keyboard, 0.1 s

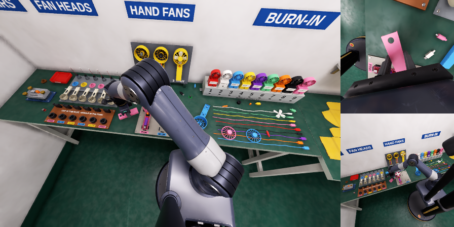R -261 675 387, 0 100 0, -41 0 91, 35. Base. Camera 743, 0 87 49, 100 0 0

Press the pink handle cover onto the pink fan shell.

> d6 r1 s2 e7 x6
